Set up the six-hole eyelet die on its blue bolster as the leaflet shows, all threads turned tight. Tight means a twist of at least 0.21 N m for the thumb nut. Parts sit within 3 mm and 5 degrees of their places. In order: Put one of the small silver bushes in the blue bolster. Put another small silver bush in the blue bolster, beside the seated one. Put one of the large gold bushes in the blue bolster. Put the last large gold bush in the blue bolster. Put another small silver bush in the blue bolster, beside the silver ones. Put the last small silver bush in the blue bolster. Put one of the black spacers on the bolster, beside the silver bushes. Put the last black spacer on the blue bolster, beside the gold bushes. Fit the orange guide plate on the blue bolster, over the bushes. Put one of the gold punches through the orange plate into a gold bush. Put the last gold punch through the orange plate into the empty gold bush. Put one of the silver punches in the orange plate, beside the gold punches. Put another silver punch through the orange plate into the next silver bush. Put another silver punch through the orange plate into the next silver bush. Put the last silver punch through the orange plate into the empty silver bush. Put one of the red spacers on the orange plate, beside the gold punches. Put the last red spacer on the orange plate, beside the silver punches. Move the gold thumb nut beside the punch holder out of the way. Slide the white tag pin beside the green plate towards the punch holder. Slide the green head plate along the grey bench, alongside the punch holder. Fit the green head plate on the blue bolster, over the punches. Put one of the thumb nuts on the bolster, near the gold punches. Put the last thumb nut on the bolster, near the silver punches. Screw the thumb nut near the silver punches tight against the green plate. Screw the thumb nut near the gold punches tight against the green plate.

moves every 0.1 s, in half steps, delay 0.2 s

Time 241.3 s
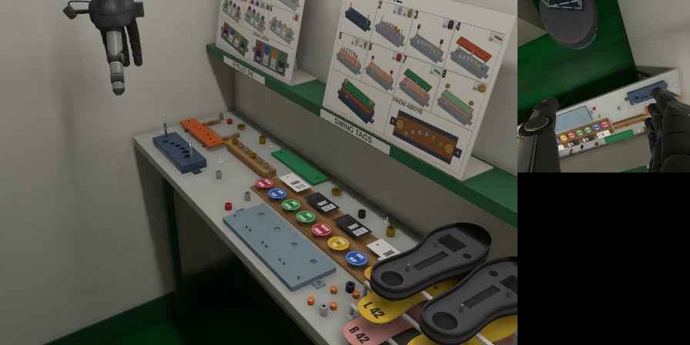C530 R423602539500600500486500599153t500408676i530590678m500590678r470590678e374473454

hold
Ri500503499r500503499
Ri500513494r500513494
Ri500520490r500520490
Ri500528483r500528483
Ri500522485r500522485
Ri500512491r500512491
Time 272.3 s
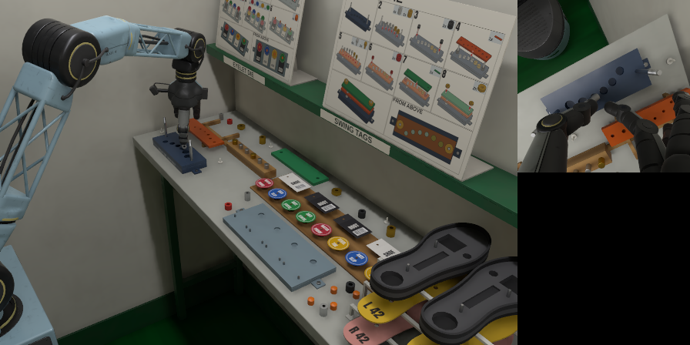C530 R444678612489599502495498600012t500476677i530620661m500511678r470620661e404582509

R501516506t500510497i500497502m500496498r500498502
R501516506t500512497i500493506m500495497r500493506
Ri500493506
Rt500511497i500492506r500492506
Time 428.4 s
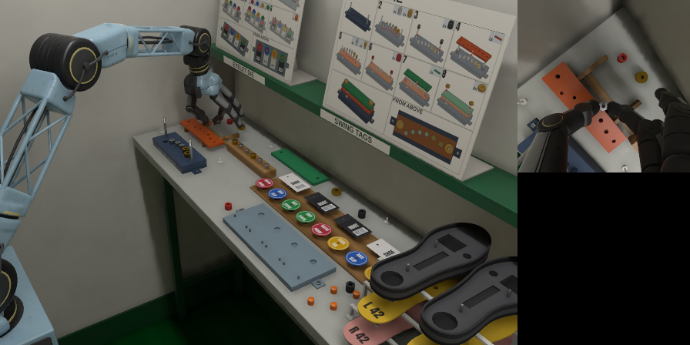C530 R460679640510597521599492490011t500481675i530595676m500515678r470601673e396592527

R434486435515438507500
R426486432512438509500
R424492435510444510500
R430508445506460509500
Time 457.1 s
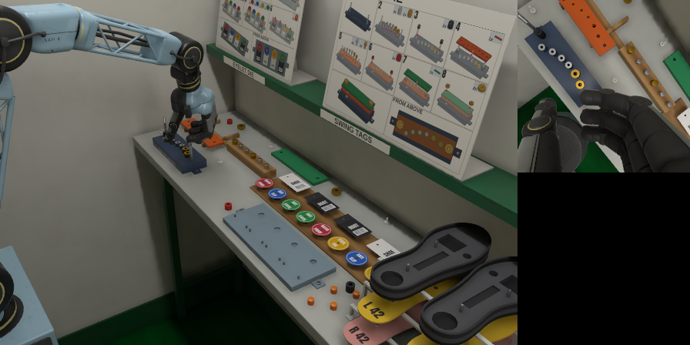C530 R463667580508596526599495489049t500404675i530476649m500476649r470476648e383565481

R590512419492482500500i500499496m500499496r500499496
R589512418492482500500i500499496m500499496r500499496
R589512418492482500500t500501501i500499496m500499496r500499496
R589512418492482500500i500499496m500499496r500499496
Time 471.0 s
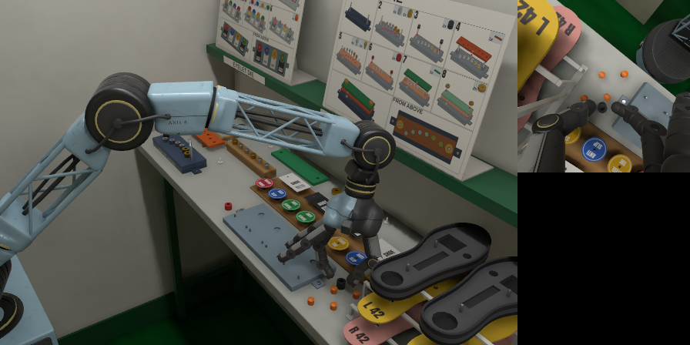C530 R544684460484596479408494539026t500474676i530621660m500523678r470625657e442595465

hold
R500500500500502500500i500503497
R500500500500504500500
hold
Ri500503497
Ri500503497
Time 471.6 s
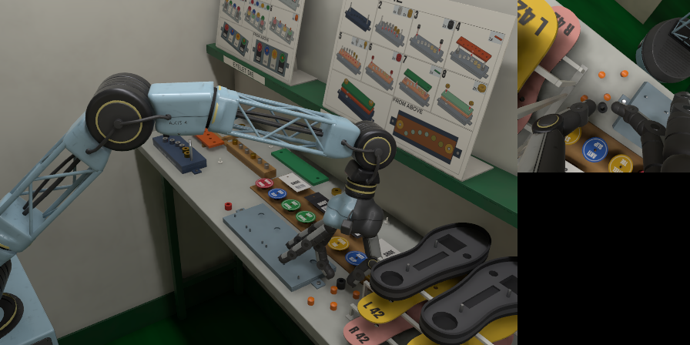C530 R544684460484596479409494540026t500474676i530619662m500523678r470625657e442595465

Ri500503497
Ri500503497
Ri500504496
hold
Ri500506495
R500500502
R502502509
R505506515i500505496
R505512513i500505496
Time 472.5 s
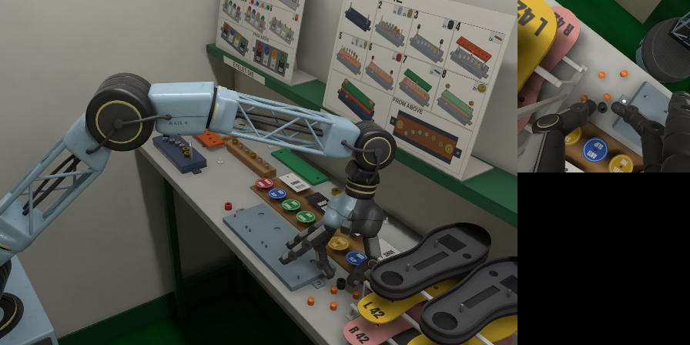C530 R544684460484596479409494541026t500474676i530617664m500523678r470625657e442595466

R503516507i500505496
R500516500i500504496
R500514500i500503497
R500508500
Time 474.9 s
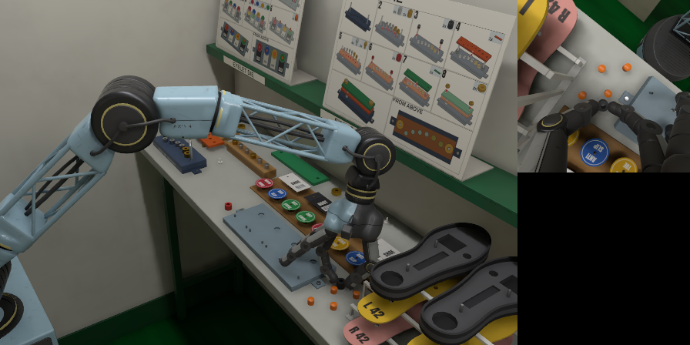C530 R545689462484596479409494541014t500480676i530618662m500517678r470619662e444597467

Ri500492505r500492505
Ri500492505r500492505
Ri500492505r500492505
Ri500492505r500492505
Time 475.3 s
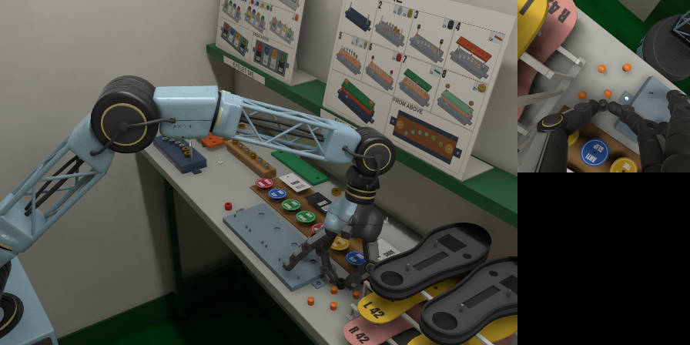C530 R545689462484596479409494541013t500480676i530608669m500517678r470610668e444597467

R500500500i500492504r500492505
R500498500
R500494500
R500492502i500497501r500494503
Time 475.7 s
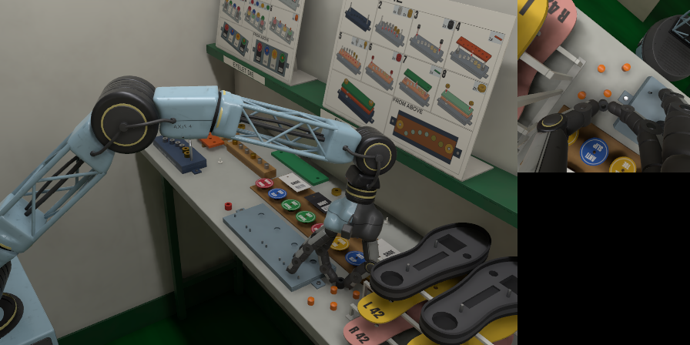C530 R545688462483596480409493540013t500480676i530599675m500517678r470606671e444597466

R499492504
R499490504r500496502
R496490509r500496502
R492488519
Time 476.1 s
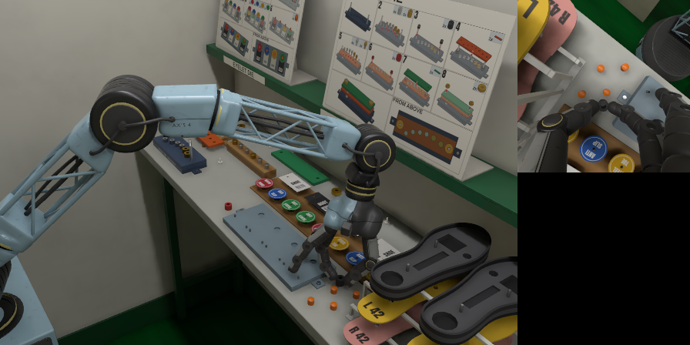C530 R545687462484596479409493541013t500480676i530595676m500517678r470600674e443597467

R482488539500498500500
R467486561500496500500r500498501
R448482581500494500500
R433476596500490500500
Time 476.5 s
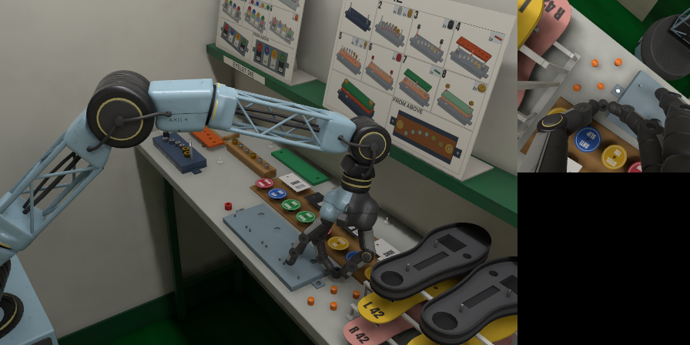C530 R543685468484597479408494540013t500480676i530595676m500517678r470597676e442595468

R425474605500490500500
R422474608502488502500
R420476608502488502500
R420476608502486500500e442468533
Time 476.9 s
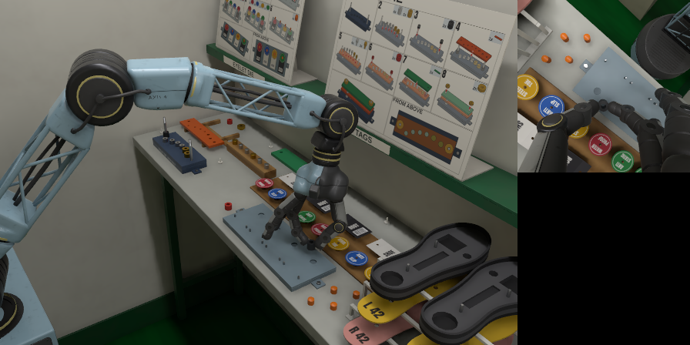C530 R529680487486597478406494534013t500480676i530595676m500517678r470596676e431587474

R420474610502486500500
R420474610502486500500
R421476606500486502500
R420476608500484502500
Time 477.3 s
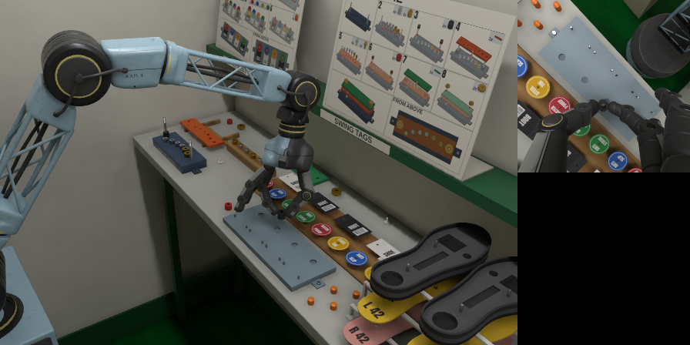C530 R513675510488597477403494524013t500480676i530595676m500517678r470596676e419580480

R422476610502484502500
R422474608502484500500
R420474608502484500500
R420476608500484502500
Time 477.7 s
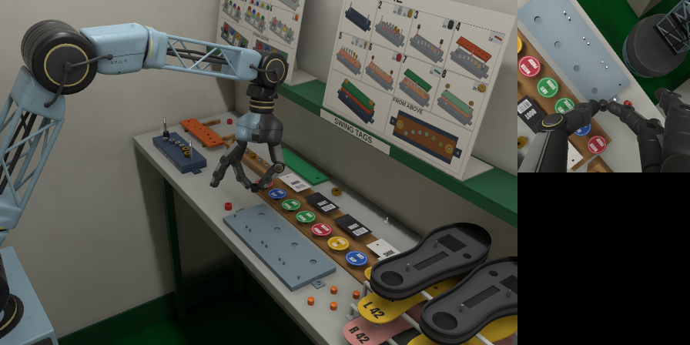C530 R497670532491597476401494513013t500480676i530595676m500517678r470596676e411577485

R420476608500484502500
R420476608500486500500
R420476608502486500500
R420476608502488502500
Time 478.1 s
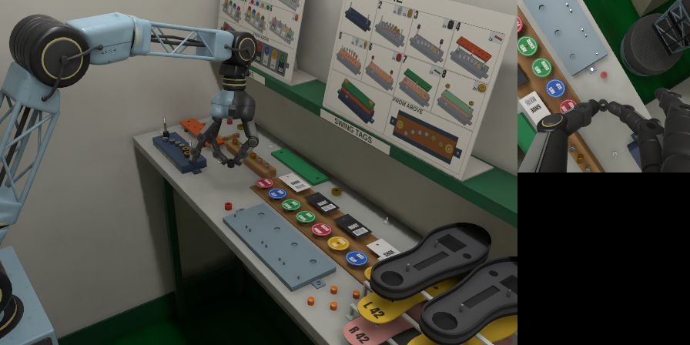C530 R481665554494597475400494502013t500480676i530595676m500517678r470596676e405576491

R420478608500488502500
R420482608498488500500e482516556
R424490599500490500500e483516554
R432504582500494500500
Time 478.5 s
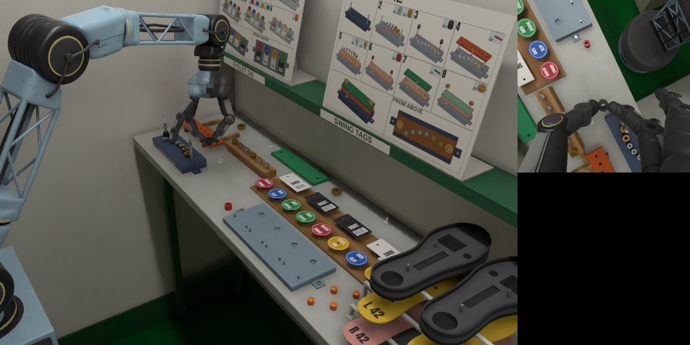C530 R465660576495597474400493493013t500480676i530595676m500517678r470596676e401577499

R449518557500496502500
R466526534
R485524515500498500500
R495512503
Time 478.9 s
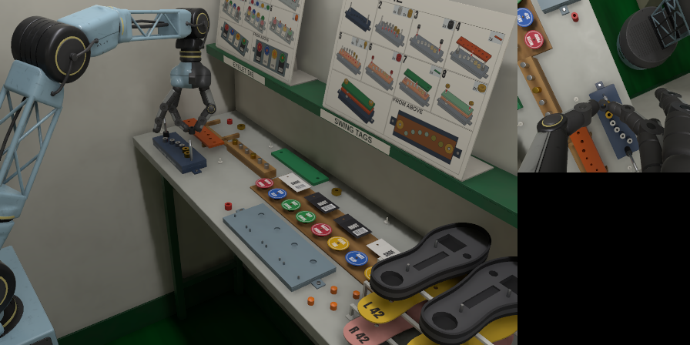C530 R452662592497596473401493489013t500480676i530595676m500517678r470596676e398581509

hold
hold
hold
hold
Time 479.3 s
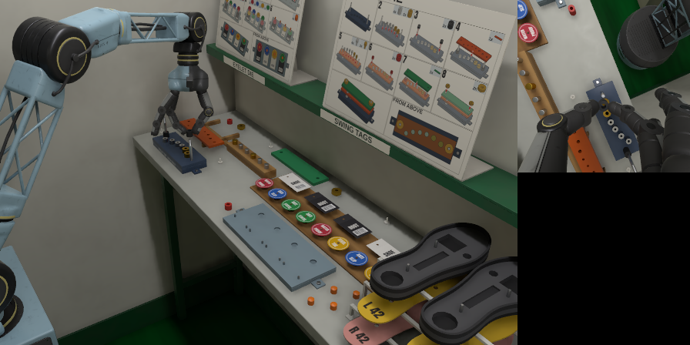C530 R451664593497596473401494488013t500480676i530595676m500517678r470596676e398581510

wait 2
R500500490
R502502482
R502500480
R503502486
R502502492
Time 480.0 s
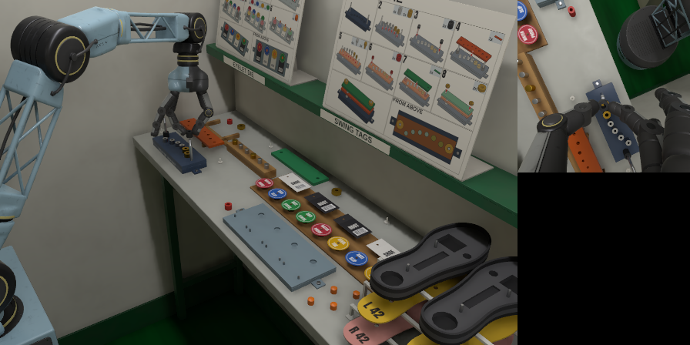C530 R451664591497596474401494488013t500480676i530595676m500517678r470596676e398580509

hold
R498502500
R498504502
R500504502
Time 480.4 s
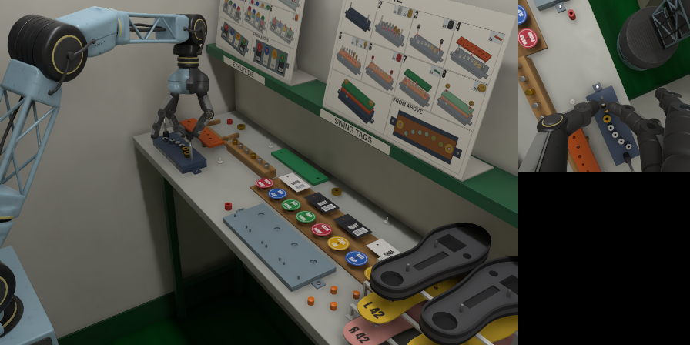C530 R451665589497596474401494488013t500480676i530595676m500517678r470596676e398580508

R500504500
R500506500
R500506500
hold
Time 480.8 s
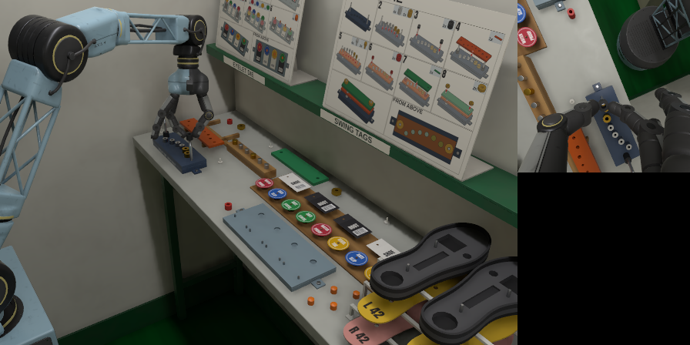C530 R451665589497596474401494488013t500480676i530595676m500517678r470596676e398580508

hold
hold
hold
hold
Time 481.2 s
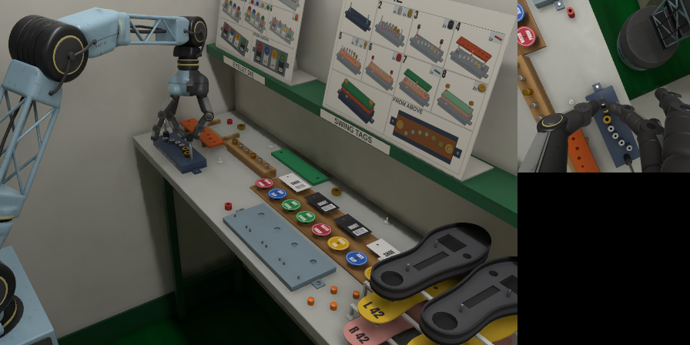C530 R451666589497596474401494488013t500480676i530595676m500517678r470596676e398580508

R500510498
R500524498
R500540500
R500548500
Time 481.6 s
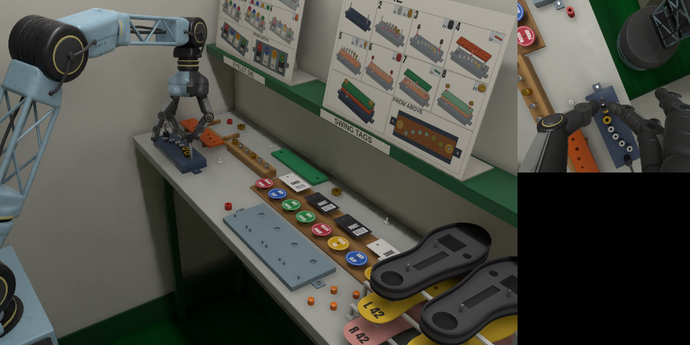C530 R451667589497596473401494488013t500480676i530595676m500517678r470596676e398580508

R500552500
R500550500
R500540500
R500526500
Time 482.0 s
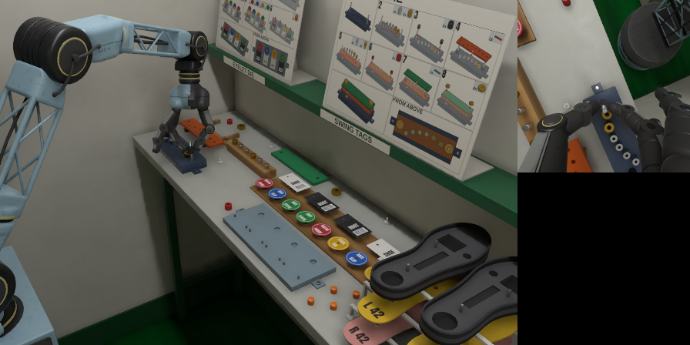C530 R451677589497596473401494488013t500480676i530595676m500517678r470596676e399581509

R500512500
hold
hold
hold
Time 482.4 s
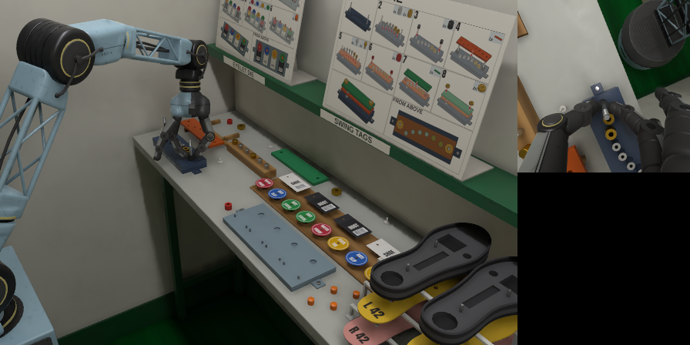C530 R451682589497596473401494488013t500480676i530595676m500517678r470596676e400582510

Rt500503499m500496499
Rt500501500m500499500
Rt500499500m500501500
hold
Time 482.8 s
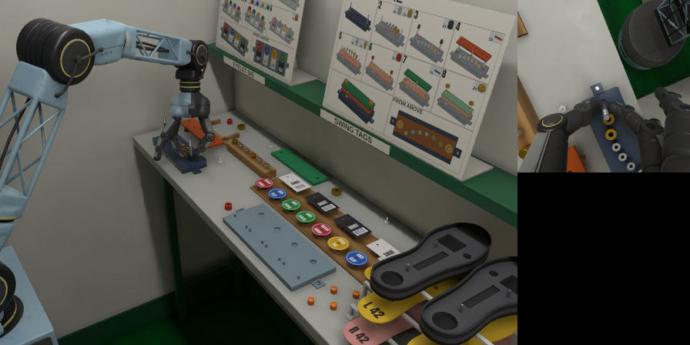C530 R451682589497596474401494488014t500480676i530595676m500517678r470596676e400582510

Rt500498500m500501500
hold
Rt500496500m500504500
hold
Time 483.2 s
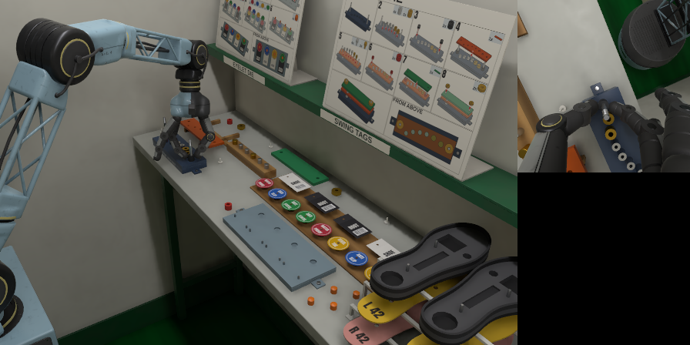C530 R451682589497596474401494488017t500479676i530595676m500519678r470596676e400582510

Ri500512494r500512494
Ri500519489r500517490
Rm500501500
R500498500i500510494r500509493
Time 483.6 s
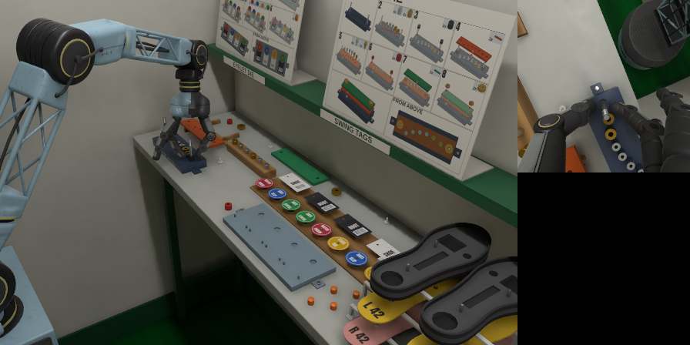C530 R451682589497596474401494488024t500475676i530601673m500522678r470602673e400582510

R500496500
Ri500505497r500506496
Ri500507495r500508495
Rt500499500i500507494r500508494
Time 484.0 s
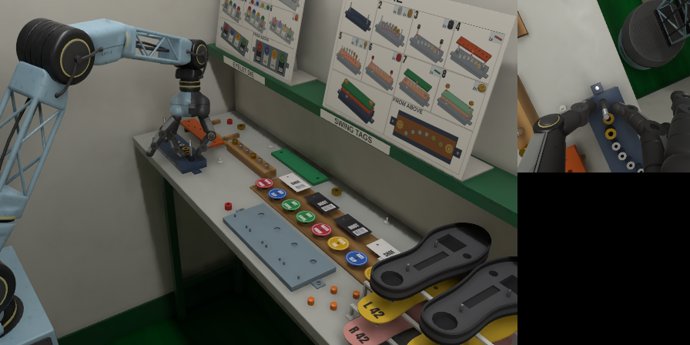C530 R451682589497596474401494488025t500475676i530615665m500523678r470613666e400582510

Ri500505495r500505495
R500490500t500497500i500504496m500503500r500504496
R500474500t500493500m500507500
R500450498t500490500m500510500r500503497
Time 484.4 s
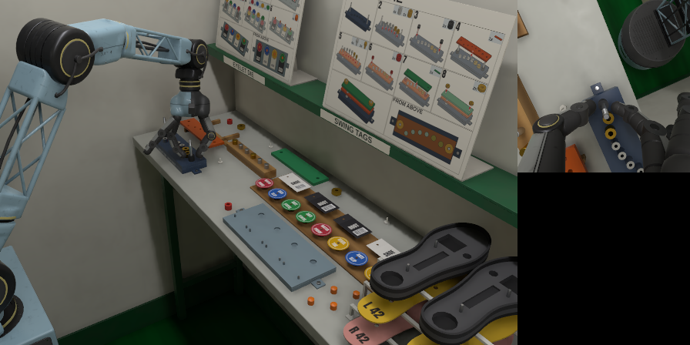C530 R451682589497596474401494488026t500474676i530622659m500523678r470620661e400582510

R500428500t500489500m500511500r500503497
R498424510502508500500t500488500m500512500
R494440527502520500500t500488500m500511500r500503497
R491468541504538501500m500508500r500503497
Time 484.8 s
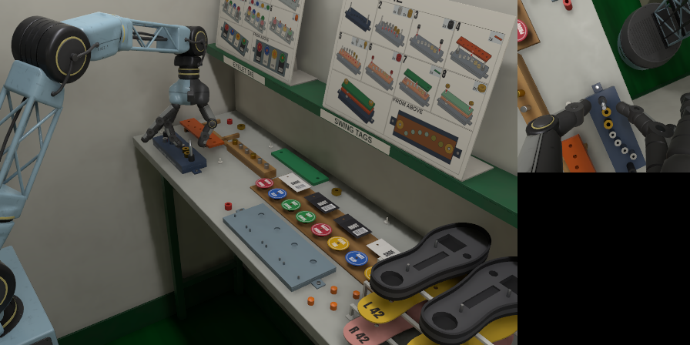C530 R451670589497597474401494488046t500465676i530624657m500534678r470619662e399581508

R489490551504554499500r500503497
R494500550507564497500r500504497
R496508546507566497500
R500510541509566496500
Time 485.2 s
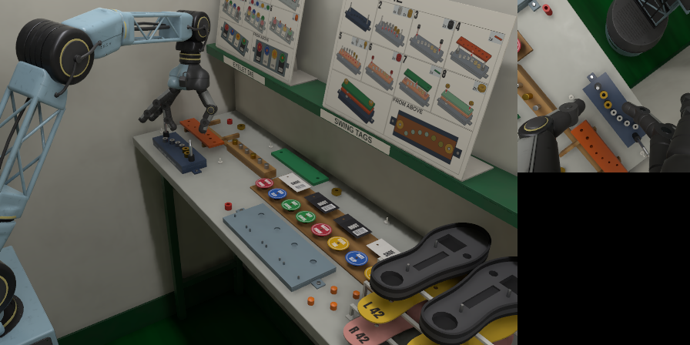C530 R449664598491597479402495518065t500455676i530624657m500543678r470616664e399583512

R502512537508566493500r500505496e491504512
R503514533508566493500r500505496e487502512
R503514533508564493500r500504496
R506514530506564493500
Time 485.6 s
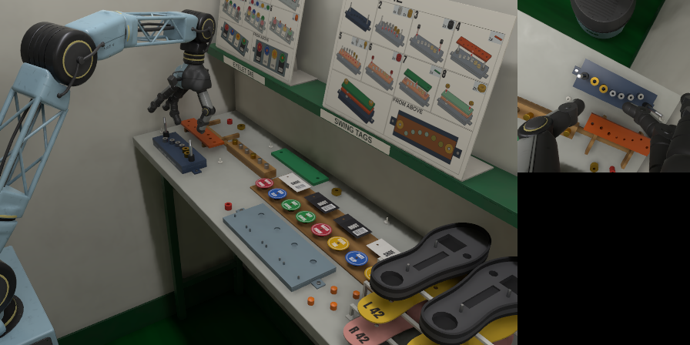C530 R449666606487598489420496560066t500455676i530624657m500543678r470621660e399585516

R506514530506566493500r500503497
R506518532504566493500r500503497
R506516530504566493500
R506516532502564492500r500505496
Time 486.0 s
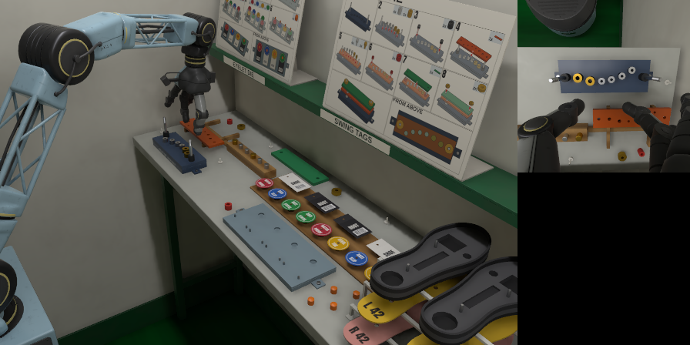C530 R451669613488599498456497590066t500454676i530624657m500543678r470621660e397586518

R504514531502564492500
R503514533500564492500r500504497
R503518533500566492500e493514523
R503520535497566493500r500499501e506518522
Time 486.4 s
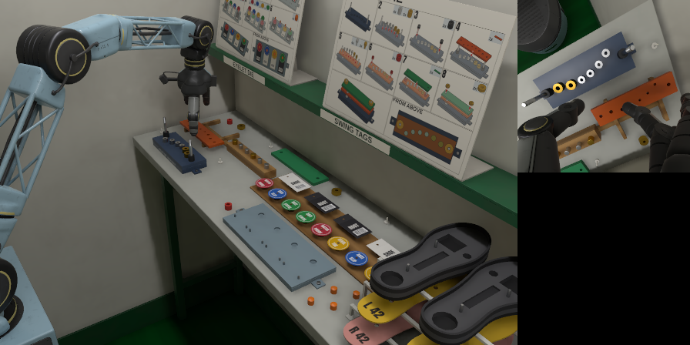C530 R452672620493600502501498600066t500454676i530624657m500543678r470625657e394587522

R503518535497566493500r500499501e512522523
R502518539497566495500e515528526
R502520541497564495500e514534531
R502520541498560498500e513536535
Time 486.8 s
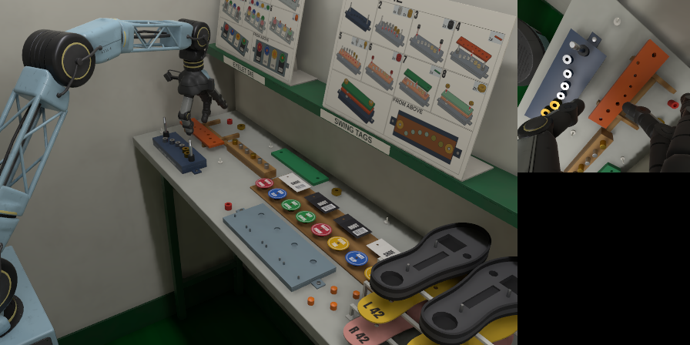C530 R453676627499600501547499588066t500454676i530624657m500543678r470624657e394591527

R500520541500552500500e513538533
R501518535500540500500e510534531
R502514529500528500500e507528526
R500508520500516500500
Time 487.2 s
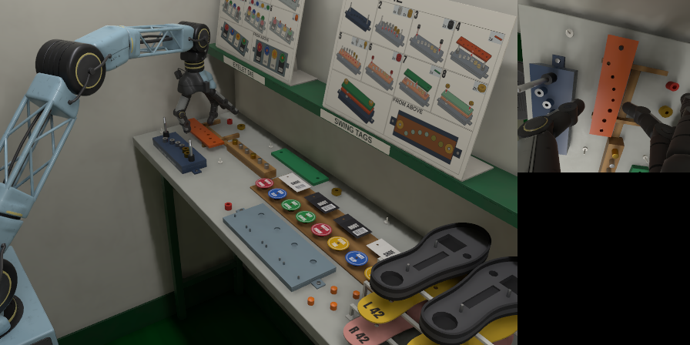C530 R453680636500600500578500563066t500454676i530624657m500543678r470625657e397599534

hold
hold
hold
hold
